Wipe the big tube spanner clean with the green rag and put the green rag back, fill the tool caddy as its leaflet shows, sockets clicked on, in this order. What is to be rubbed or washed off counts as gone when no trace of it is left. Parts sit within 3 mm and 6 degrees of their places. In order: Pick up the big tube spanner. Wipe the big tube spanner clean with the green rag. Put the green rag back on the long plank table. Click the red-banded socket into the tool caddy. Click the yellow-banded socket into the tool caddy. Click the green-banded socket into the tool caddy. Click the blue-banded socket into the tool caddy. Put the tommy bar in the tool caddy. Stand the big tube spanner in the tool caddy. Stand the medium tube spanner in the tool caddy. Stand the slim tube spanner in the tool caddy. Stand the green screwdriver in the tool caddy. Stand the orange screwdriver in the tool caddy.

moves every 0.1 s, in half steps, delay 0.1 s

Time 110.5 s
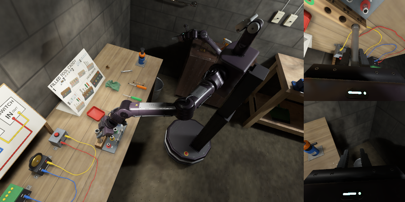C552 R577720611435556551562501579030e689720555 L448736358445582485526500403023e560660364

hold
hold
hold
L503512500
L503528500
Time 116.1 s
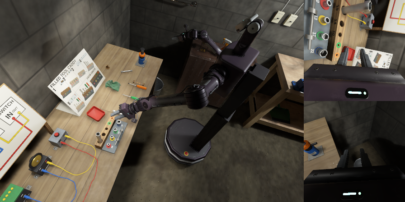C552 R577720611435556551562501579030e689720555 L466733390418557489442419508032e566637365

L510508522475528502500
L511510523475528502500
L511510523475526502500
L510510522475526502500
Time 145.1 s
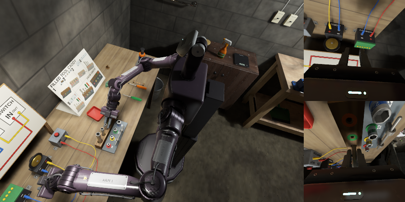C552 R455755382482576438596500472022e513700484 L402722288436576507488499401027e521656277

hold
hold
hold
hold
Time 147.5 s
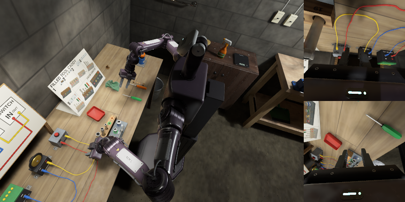C552 R476734456474589463590536525037e549677527 L438742335436576507488499401027e525650277

R516540554509490508500
R510534528506494505500
R505520510
hold
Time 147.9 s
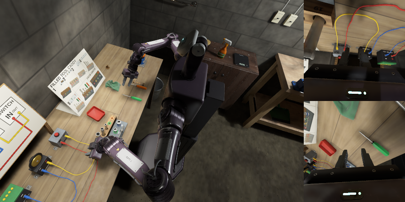C552 R479742466472590467586539534037e559676530 L438742335436576507488499401027e525650277

L503498500
hold
hold
hold
B500503497
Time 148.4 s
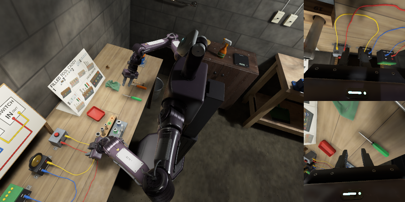C552 R478743466472590467586539533037e559676530 L438742335436576507488499401027e525650277

B498512487
B496524472
B495536458
B495545448
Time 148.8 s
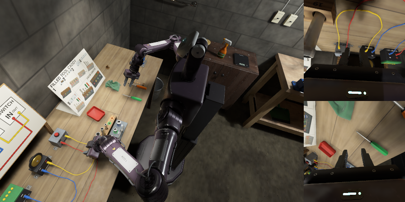C552 R482743466470590469588539528037e564676526 L434741337436576510482499402027e519650274

B494551441
B494555437
B494555436
B495552439
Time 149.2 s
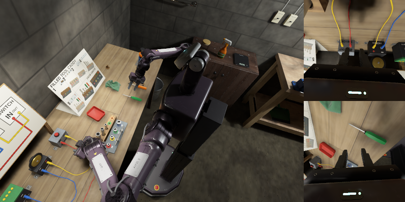C552 R491743458465590475591539512037e582676504 L420741340439576522465499406027e494650264

B495545446
B496537457
B497526469
B498514484
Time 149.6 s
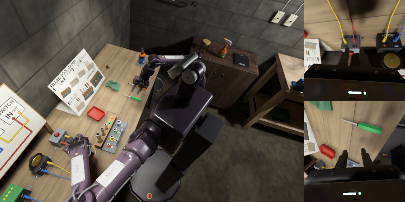C552 R497743451462590481592539498037e596676481 L408742345443576532451500413027e469650259

hold
hold
hold
hold
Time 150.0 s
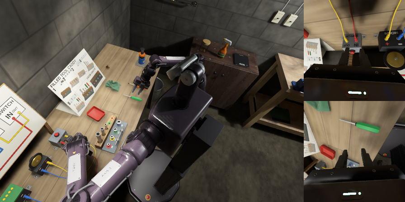C552 R498743451461590481592539496037e598676477 L408741347444576532449499414027e464650259

hold
hold
hold
hold
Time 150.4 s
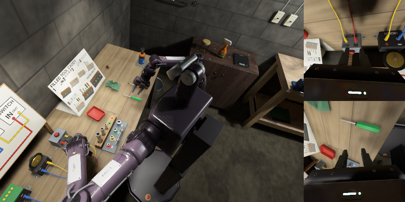C552 R498743451461590481592539496037e597676477 L408742346444576532450499414027e465650259

hold
R503502503506496502500 L503498500
R503506503512490505500
R504510504517484505500
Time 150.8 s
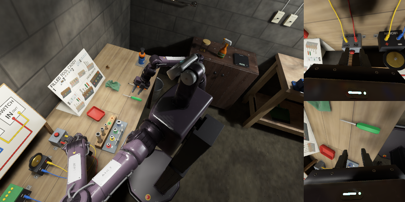C552 R498743451460590483592540500037e597676477 L408742346444576532450499414027e465650259

R505512507523480507500
R505512507527476508500
R506514508527476508500
R505514507526476510500
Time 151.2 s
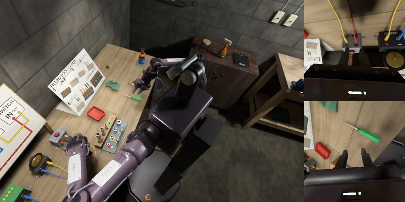C552 R498746453458590493588543522037e599676476 L408742346444576532449499414027e465650259

R505512507526478510500
R506512508527478508500
R505512507527476508500
R505512507527476508500
